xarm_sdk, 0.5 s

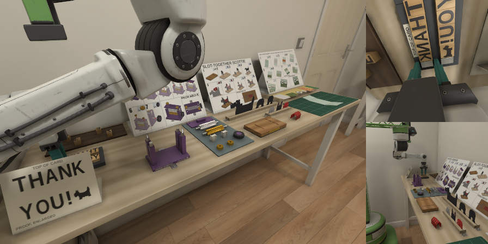R 658 311 32, 0 0 -100, -100 7 0, 36. Base. Camera 9 172 414, 76 -46 -46, -54 -84 -4
arm.set_servo_cartesian([658.2, 311.5, 32.5, 179.7, 0.1, -94.0])
arm.set_gripper_position(326)
base.move(0.0, 0.0, 0.0)

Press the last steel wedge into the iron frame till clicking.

arm.set_servo_cartesian([658.1, 311.4, 46.8, 180.4, 0.1, -94.0])
arm.set_gripper_position(1)
base.move(-0.1, 0.0, 0.0)
